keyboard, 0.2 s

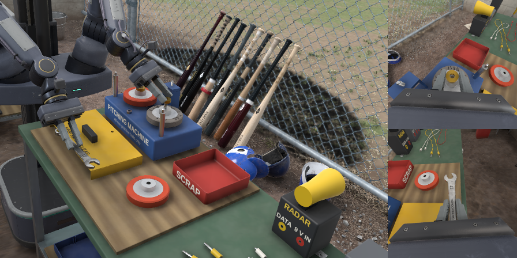R -260 608 913, 50 66 -56, -74 0 -67, 17. L -29 550 1145, 73 62 -31, -39 0 -92, 31. Base. Camera 736, 6 50 87, 99 -11 0

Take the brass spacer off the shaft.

R> x17 L> a25 r6 s1 q3 x30
